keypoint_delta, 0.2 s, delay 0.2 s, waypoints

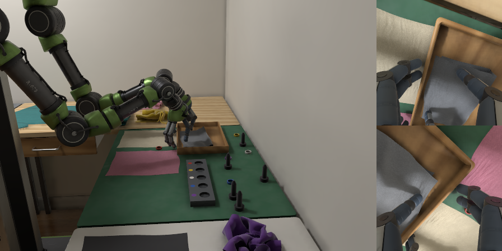R -49 478 1190, 0 100 0, -71 0 -71, 58, tips 0 -38 146, 12 37 147, -12 38 147. L -38 478 1341, 0 100 0, 97 0 25, 59, tips 0 39 145, 12 -37 146, -12 -37 147. Base. Camera 509, -1 33 94, 100 2 0

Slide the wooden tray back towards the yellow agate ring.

R506500499506498505499500499t500500500i500500500m500500500 L507500500505501501496501499t500500500i500500500m500500500 B500500500
